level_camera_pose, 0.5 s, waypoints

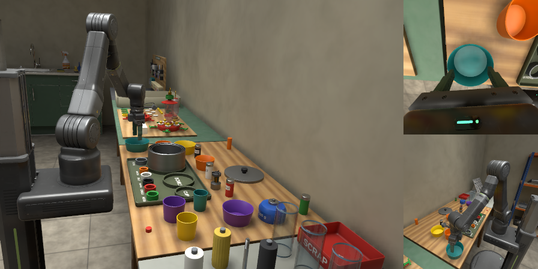R -302 458 1495, 0 100 0, 46 0 -89, 79. Base. Camera 533, 2 28 96, 100 -6 0
R424615624500600500546500411079 B500500500

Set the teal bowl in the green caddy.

R424623624
